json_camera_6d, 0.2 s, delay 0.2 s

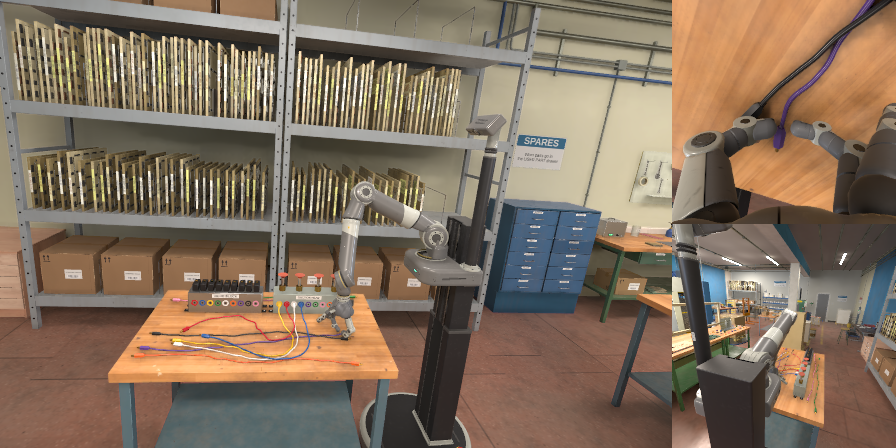R 21 506 1733, -6 95 31, -66 -27 70, 16, tips 0 -21 158, 30 125 157, 0 19 160, -30 125 157. Base. Camera 925, 8 -97 -24
{"arm": {"position": [0.021, 0.506, 1.733], "rotation": [-0.752, 0.158, -0.640, -0.656, -0.273, 0.703], "gripper": 0.016, "thumb": [0.000, -0.021, 0.158], "index": [0.030, 0.125, 0.157], "middle": [0.000, 0.019, 0.160], "ring": [-0.030, 0.125, 0.157]}, "base": [0.000, 0.000, 0.000]}

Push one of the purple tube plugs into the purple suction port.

{"arm": {"position": [0.019, 0.513, 1.735], "rotation": [-0.752, 0.152, -0.641, -0.655, -0.277, 0.703], "gripper": 0.007, "thumb": [0.000, -0.015, 0.158], "index": [0.030, 0.125, 0.157], "middle": [0.000, 0.015, 0.160], "ring": [-0.030, 0.125, 0.157]}, "base": [0.000, 0.000, 0.000]}
